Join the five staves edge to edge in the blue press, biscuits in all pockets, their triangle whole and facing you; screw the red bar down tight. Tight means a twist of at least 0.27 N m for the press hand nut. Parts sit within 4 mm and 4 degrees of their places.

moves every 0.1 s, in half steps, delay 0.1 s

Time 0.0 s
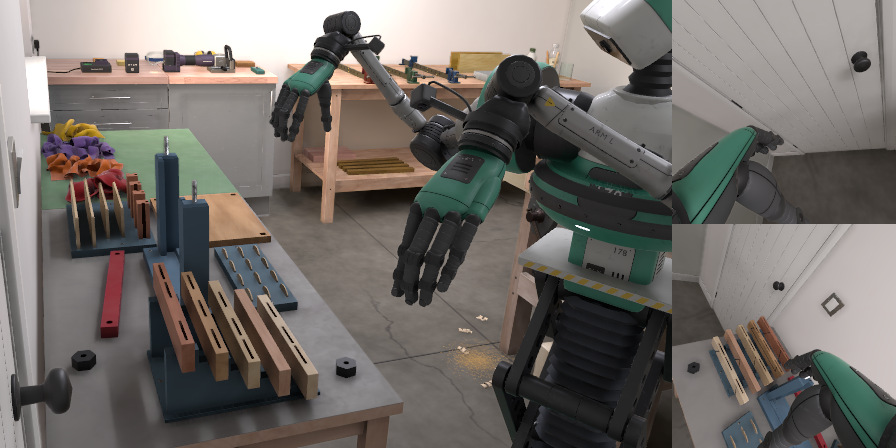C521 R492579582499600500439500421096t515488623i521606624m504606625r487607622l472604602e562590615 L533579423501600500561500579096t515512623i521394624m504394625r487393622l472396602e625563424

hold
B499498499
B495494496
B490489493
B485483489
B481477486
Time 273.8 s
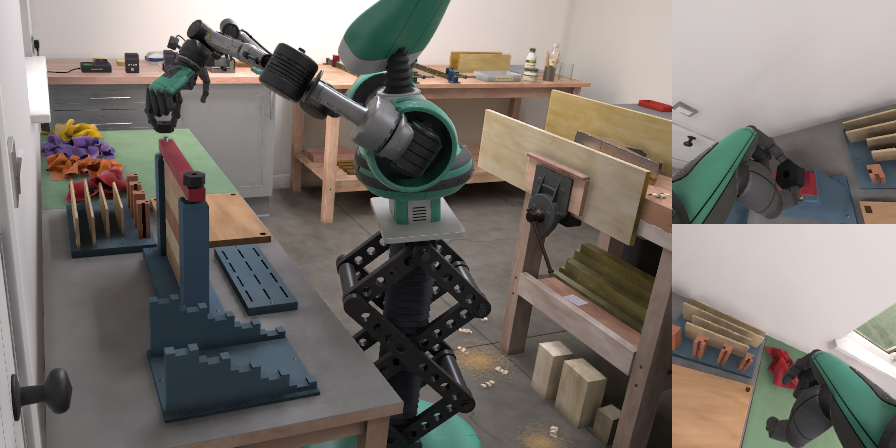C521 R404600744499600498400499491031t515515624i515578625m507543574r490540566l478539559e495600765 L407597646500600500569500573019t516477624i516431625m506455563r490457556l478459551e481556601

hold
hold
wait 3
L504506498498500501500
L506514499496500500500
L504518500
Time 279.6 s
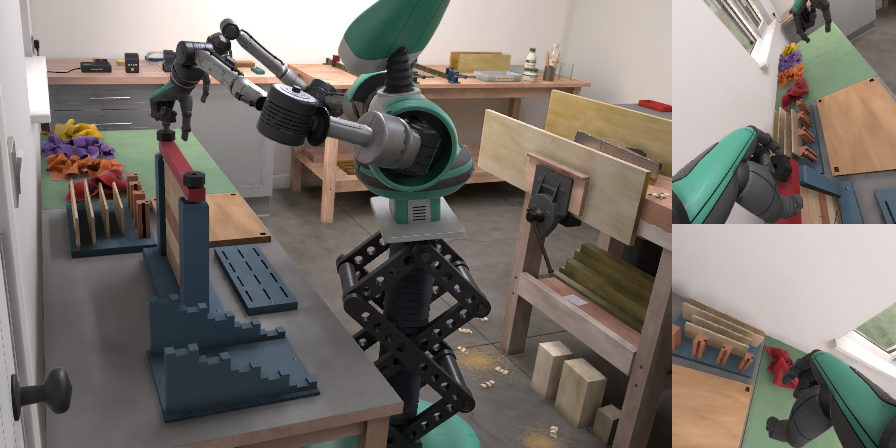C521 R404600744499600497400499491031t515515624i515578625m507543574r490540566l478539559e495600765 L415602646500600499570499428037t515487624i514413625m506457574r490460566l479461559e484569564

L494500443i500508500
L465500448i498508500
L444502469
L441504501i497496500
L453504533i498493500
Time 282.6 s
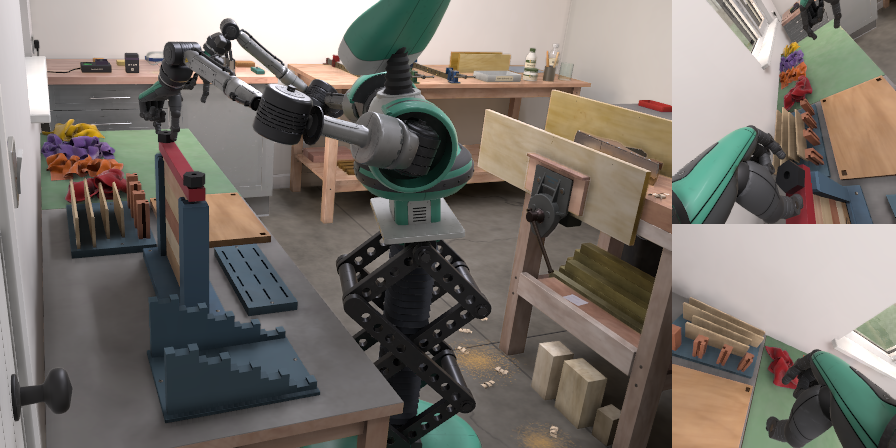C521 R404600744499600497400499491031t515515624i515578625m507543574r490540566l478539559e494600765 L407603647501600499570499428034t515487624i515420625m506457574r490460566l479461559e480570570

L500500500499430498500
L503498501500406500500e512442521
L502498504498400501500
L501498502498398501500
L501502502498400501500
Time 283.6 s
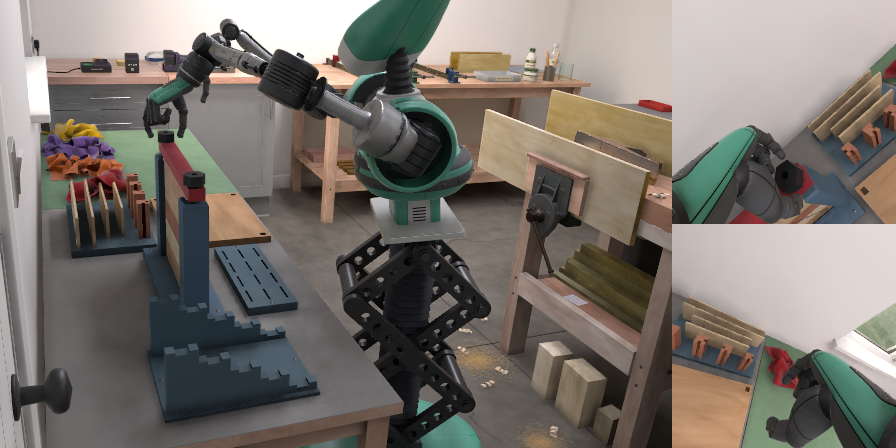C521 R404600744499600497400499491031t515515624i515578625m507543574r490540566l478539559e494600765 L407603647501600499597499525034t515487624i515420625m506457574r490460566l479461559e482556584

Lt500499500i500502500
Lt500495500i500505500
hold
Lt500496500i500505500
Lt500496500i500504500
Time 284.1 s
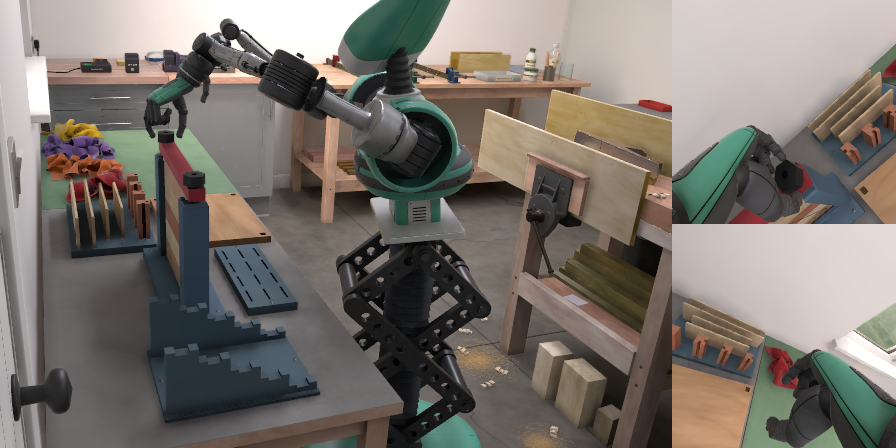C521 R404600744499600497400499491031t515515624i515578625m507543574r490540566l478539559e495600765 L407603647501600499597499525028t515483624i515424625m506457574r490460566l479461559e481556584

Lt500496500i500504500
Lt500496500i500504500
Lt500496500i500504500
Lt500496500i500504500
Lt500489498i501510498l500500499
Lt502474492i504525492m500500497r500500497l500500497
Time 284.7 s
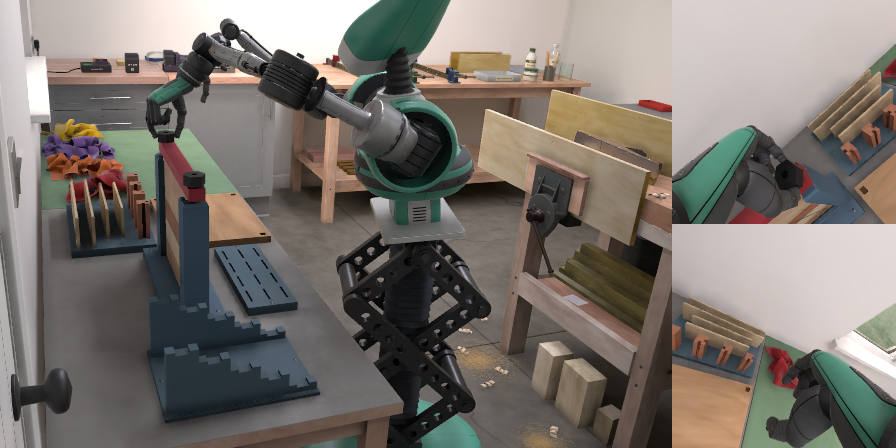C521 R404600744499600497400499491031t515515624i515578625m507543574r490540566l478539559e494600765 L407603647501600499597499525020t516478625i515429625m506457574r490460566l479461559e481556584

Lt504460483i506537483
Li506537483m500500497r500500497l501500497
Lt504460483i506539482m500500497r500500497l501499498
Lm500500497r500500497l501499498
Lm500500497r500500497l500500498
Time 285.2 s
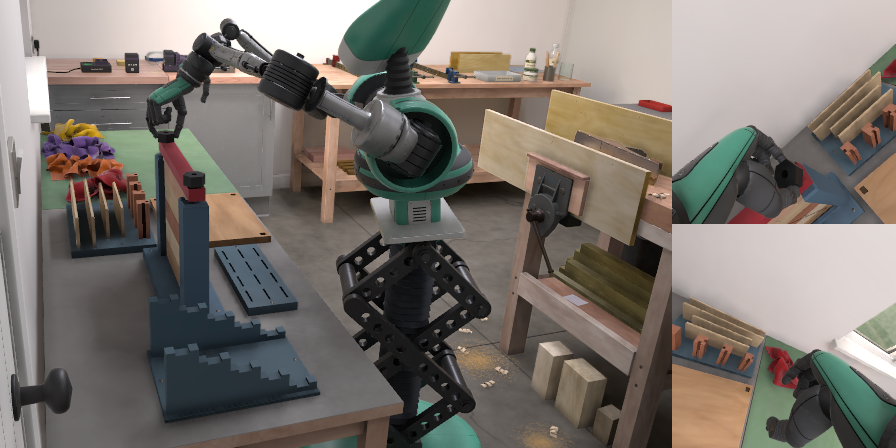C521 R404600744499600497400499491031t515515624i515578625m507543574r490540566l478539559e495600765 L407603647501600499597499525017t515476624i515431625m506457569r490460561l479460555e481556584

hold
Lm500500497r500499497l500500498
L499500498500516500500
L500500500500554500500
L500498500502590499500m500499498r499499498l500499499e505528434
L499498498502610499500
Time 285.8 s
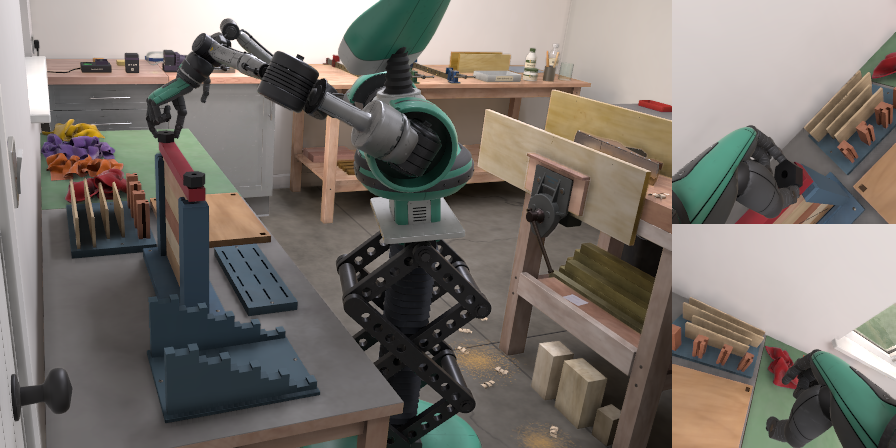C521 R404600744499600497400499491031t515515624i515578625m507543574r490540566l478539559e494600765 L407603647502600498599499511017t516476624i514431625m506457565r491459557l479460552e482558581

L499498498503612501500
L500498500503612501500e489558472
L498498501503612501500
L498498501502612499500
L498498501504606498500
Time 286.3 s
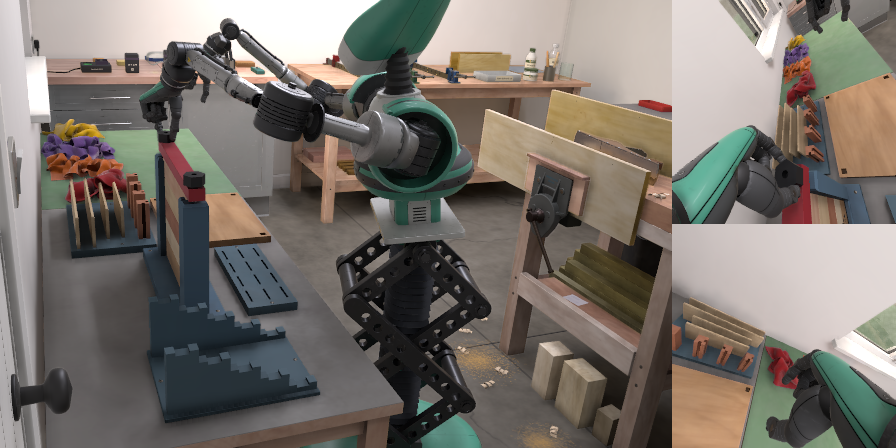C521 R404600744499600497400499491031t515515624i515578625m507543574r490540566l478539559e494600765 L407604647501600498567497426017t517476624i514431625m506456563r490458556l478459552e480570571

L499498503504590498500
L501498502503574501500t499460482m500499499r500499499l500499499
L502498504503560501500
L502498504502544499500
L502498504501524497500t497461483r500499500
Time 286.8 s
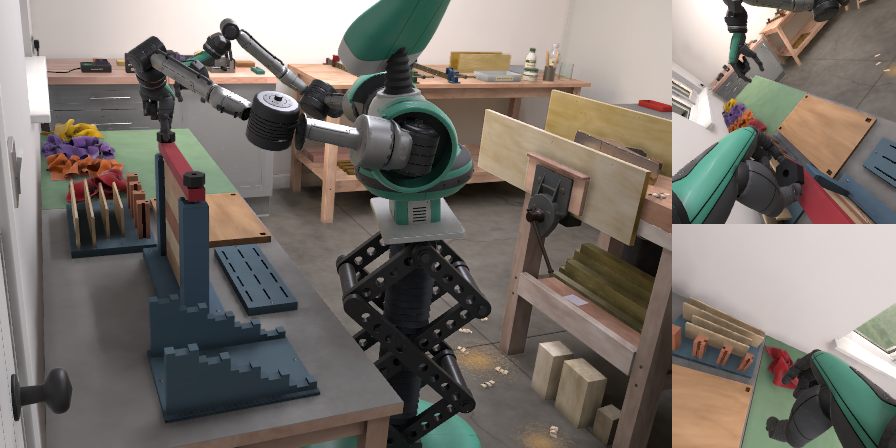C521 R404600744499600498400499491031t515515624i515578625m507543574r490540566l478539559e494600765 L407604647501600499501499400017t520475624i514431625m506455563r490458556l478458551e474577586

L502498504500510500500
hold
hold
L502498504499490498500e501494488
L502498504499482498500t497470489i505531488
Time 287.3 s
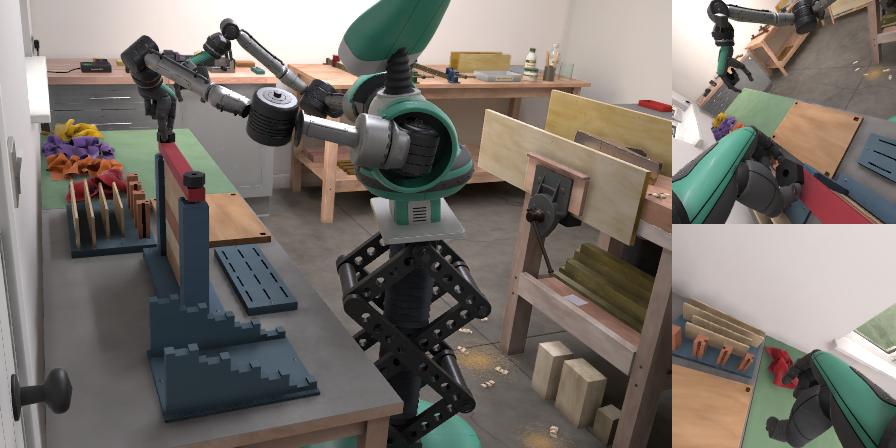C521 R404600744499600498400499491031t515515624i515578625m507543574r490540566l478539559e494600765 L407603647501600499491499400017t520475624i514430625m506455562r490457556l478458551e474576591

L502498504500484500500t498489498i502511498
Lt502500500i495500500
Lt506501500i488497500
Lt506500499i496498499
Lt505500499i498498499
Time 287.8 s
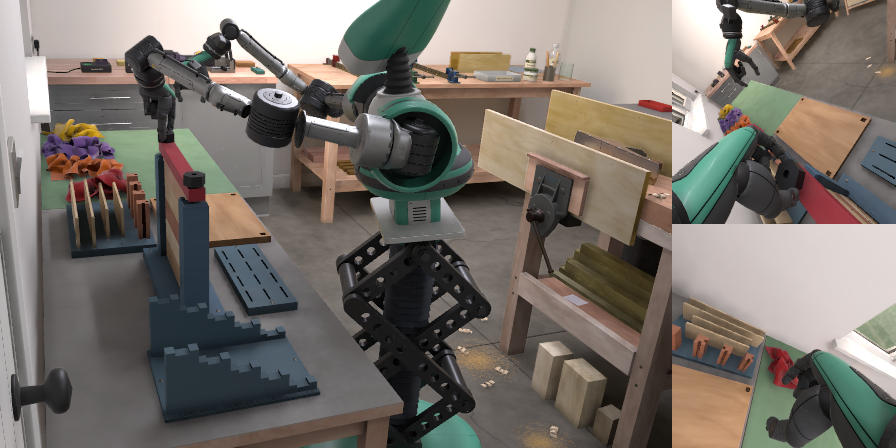C521 R404600744499600498400499491031t515515624i515578625m507543574r490540566l478539559e495600765 L407603647501600499499499400022t514479625i517429626m506455562r490457556l478458551e474576587

Lt504504500i498494500m500501502r500501501l500501501
Lt502510500i498489500m500501505r500501502l501503503
Lt500510500i500492500m500500506r500502506l501502505
Lt498504500i501497500m500500506r500501504l500501503
Lt498499500m500500506r500501506l500499504
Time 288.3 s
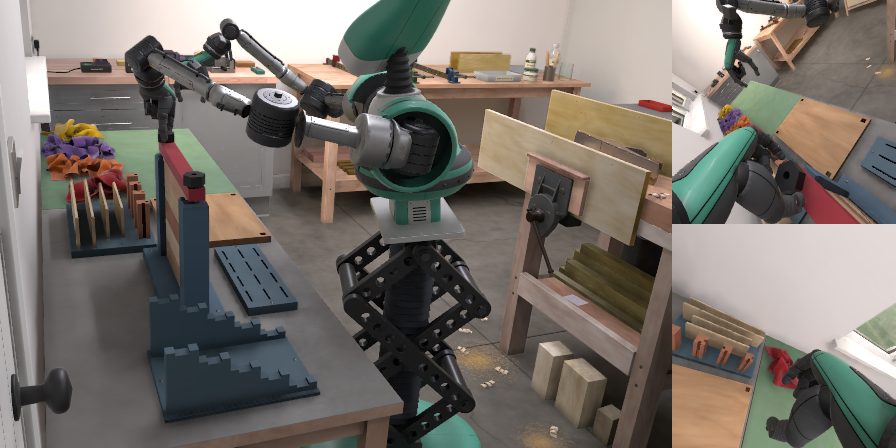C521 R404600744499600497400499491031t515515624i515578625m507543574r490540566l478539559e495600765 L408603647501600499499499400036t518488624i514419625m506456567r490458559l479460554e474576587

Lt498498500m500501505r500501505l500500503
hold
Lt499499500r500500502l500500502
hold
Ll501500501
L500500500500478500500
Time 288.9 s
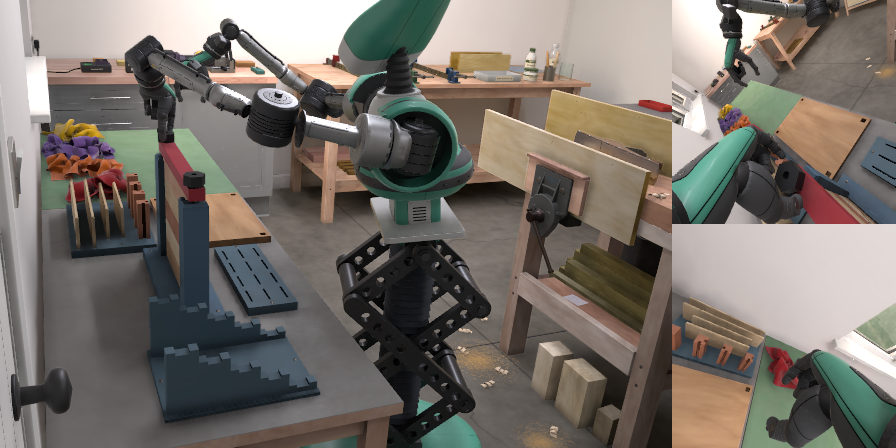C521 R404600744499600497400499491031t515515624i515578625m507543574r490540566l478539559e495600765 L407603647501600499500499400034t515487624i515419625m506457574r490460566l478460559e474576587

L499498498500442500500
L501498497500410500500l500501501e526482409
L504496498500396500500
L503498501500394500500
L502498504500392500500
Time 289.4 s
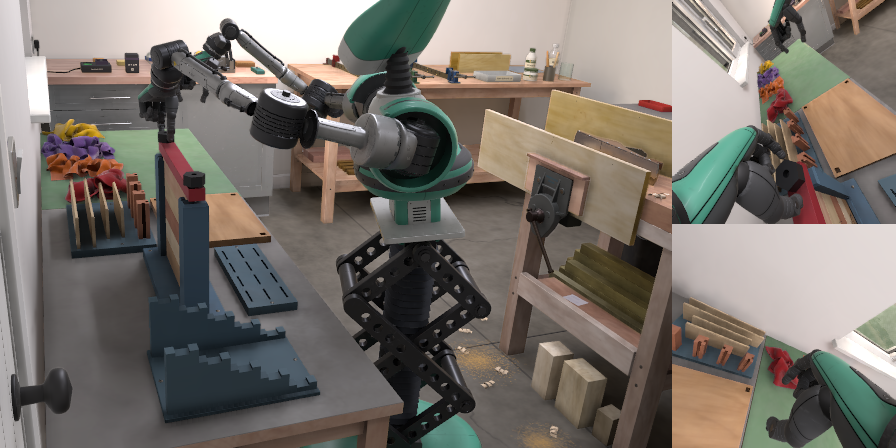C521 R404600744499600498400499491031t515515624i515578625m507543574r490540566l478539559e495600765 L407603647502600498564498423034t515487624i515419625m506457574r490460566l479461560e480570571

L502500504500392500500e519438507
L501500502498392501500
L500500500498392501500
L501498502498392501500e499452578
L501498502498410501500
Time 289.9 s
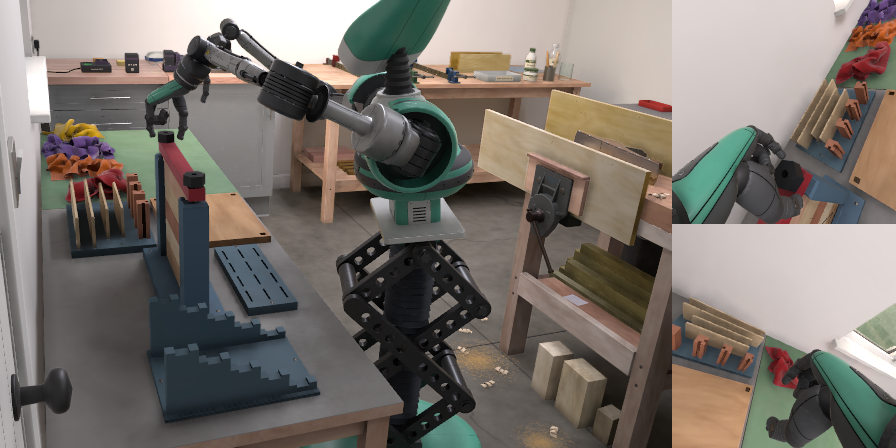C521 R404600744499600498400499491031t515515624i515578625m507543574r490540566l478539559e494600765 L407604647502600499600498496034t515487624i515419625m506457574r490460566l479461560e482559576

L501496502499448503500
hold
hold
hold
Lt500495500i500505500
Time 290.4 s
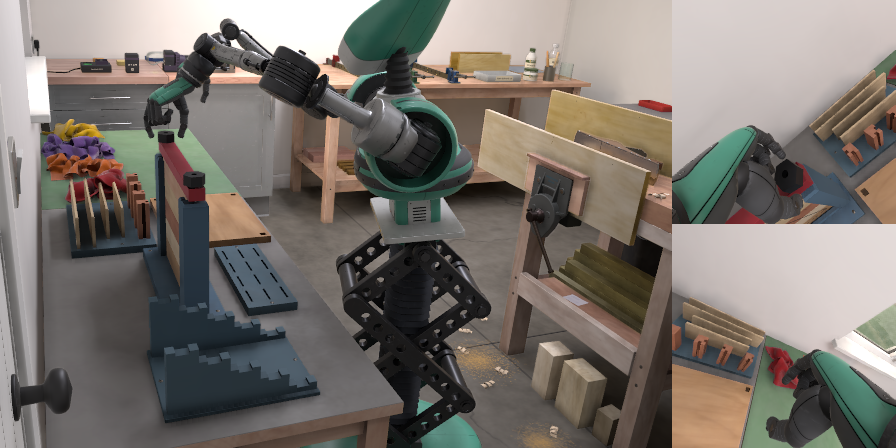C521 R404600744499600498400499491031t515515624i515578625m507543574r490540566l478539559e495600765 L407603647500600499596500527034t515487624i515419625m506457574r490460566l479461560e482555585

hold
Li500505500
Lt500496500i500504500
Li500504500
Lt500497500i500504500
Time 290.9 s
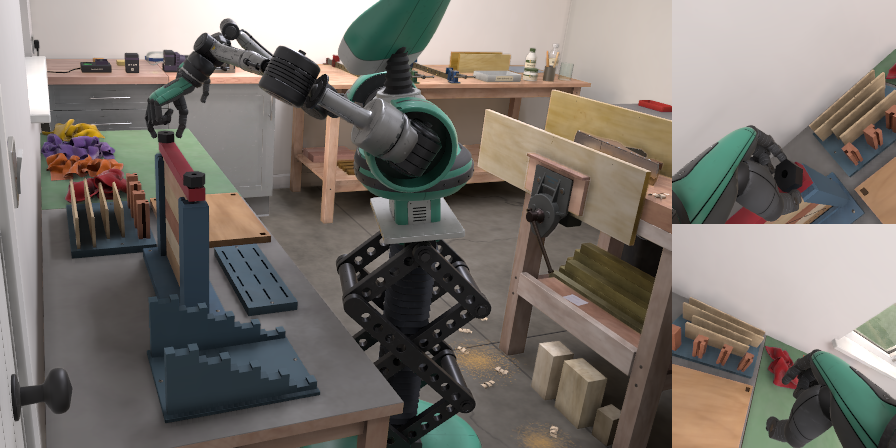C521 R404600744499600497400499491031t515515624i515578625m507543574r490540566l478539559e495600765 L407603647501600499596500527025t516481624i515426625m506457574r490460566l479461560e482555585

Lt500497500i500504500
Lt500496500i500499500
hold
Lt500496499i501505499
Lt501481495i502522495m500500498r500500498l500500498
Lt503467488i505535487m500500497r500500497l501500497
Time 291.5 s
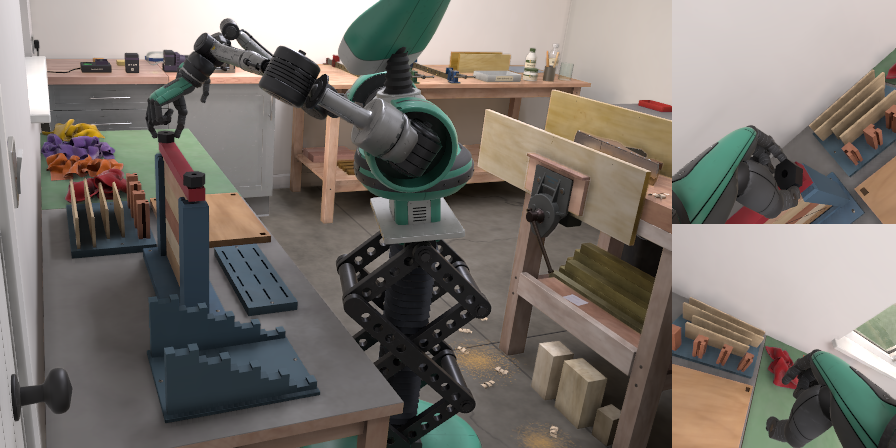C521 R404600744499600497400499491031t515515624i515578625m507543574r490540566l478539559e495600765 L407603647501600499596500527020t516477624i515427625m506457574r490460566l479461560e482555585

Lt504461484i506539483m500500497r500500497
Lt504460483i507539483m500500497r500500497l501499497
Lm500500497r500500497
Lm500500497r500500497l500500498
Li506539482m500500497r500500497l500500498
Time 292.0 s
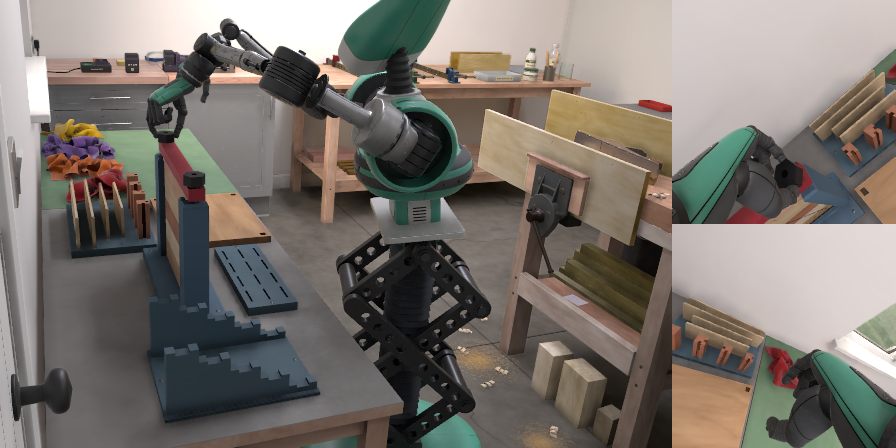C521 R404600744499600497400499491031t515515624i515578625m507543574r490540566l478539559e495600765 L407603647501600499596500527017t515475624i516430625m507456569r490460561l479460556e482555585

L500498500500502500500
L500498500500522500500m500500497r500499497l500499498
L499498498502546499500
L501498497502562499500
L500498500502566499500m500499498r499499499l500499498
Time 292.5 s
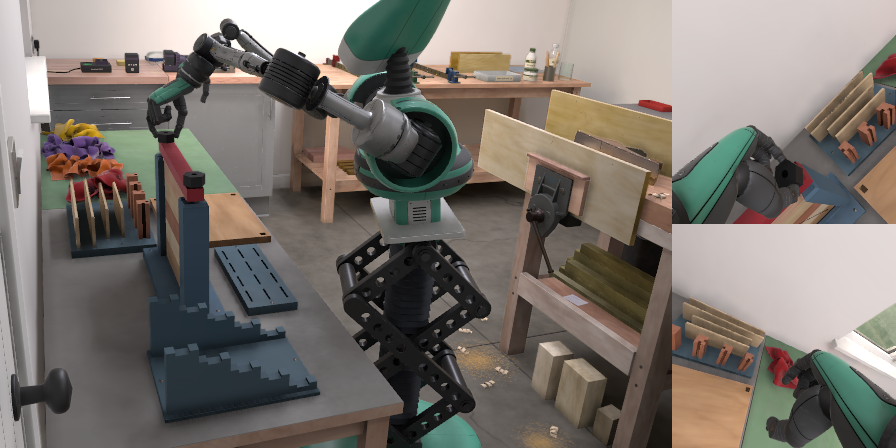C521 R404600744499600497400499491031t515515624i515578625m507543574r490540566l478539559e494600765 L407603647501600499599499514017t518475624i514430625m507456565r490459557l479460553e482556581

L501498502500568500500e502526457
L501498502500568500500
L499498503502568499500t496462483r500498499
L500498504502568499500
L502498504503568501500e494530487
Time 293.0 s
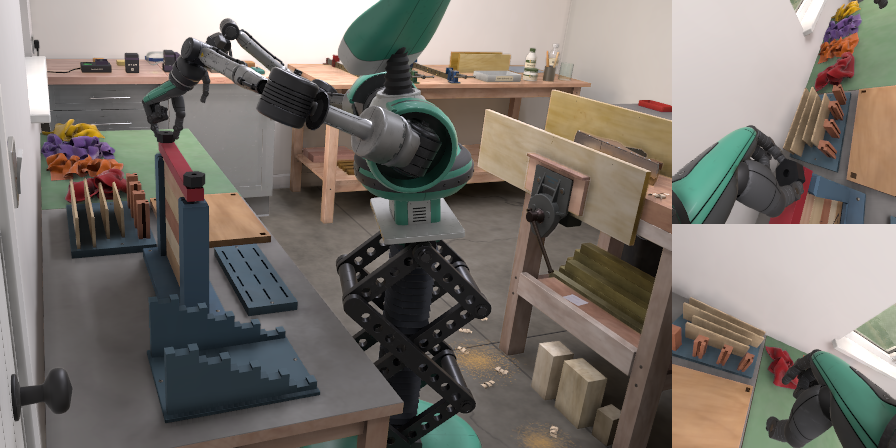C521 R404600744499600498400499491031t515515624i515578625m507543574r490540566l478539559e494600765 L407603647501600498591498459017t523475624i514430625m507455563r490458556l478459551e482563571

L502498504501566502500t493462483i507539482
L502496504500552500500
L502498504502538499500
L502498504502528499500
L502498504500526500500t490462483i507540481
